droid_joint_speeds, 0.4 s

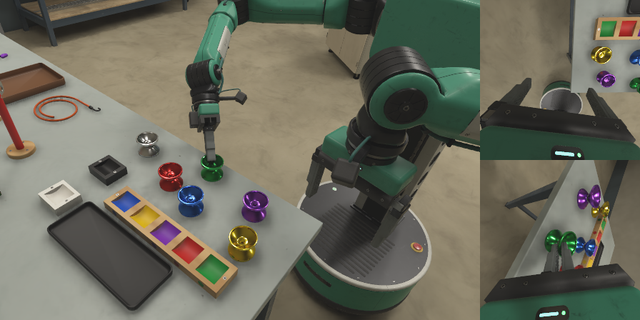R joints 78 59 -91 99 -74 36 -124, 656 -227 39, 36 64 -68, 33 59 73, 7. L joints 100 26 -89 75 -83 97 -130, 689 140 200, 0 0 -100, 0 -100 0, 110. Torso joints 540. Camera 1040 260 569, -54 -54 -65, -75 66 7

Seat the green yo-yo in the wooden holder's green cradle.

[0.10, 0.01, 0.00, 0.04, -0.01, 0.08, 0.26, 1.00, 0.00, 0.00, 0.00, 0.00, 0.00, 0.00, 0.00, 0.00, 0.000]
